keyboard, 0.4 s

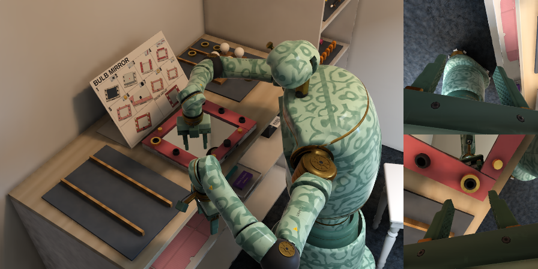R -78 1121 1154, 1 100 0, 100 -1 3, 52. L -40 1100 821, -1 100 0, -44 -1 90, 72. Base. Camera 2029, -4 68 73, 100 5 0

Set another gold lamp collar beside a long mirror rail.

R> d1 r6
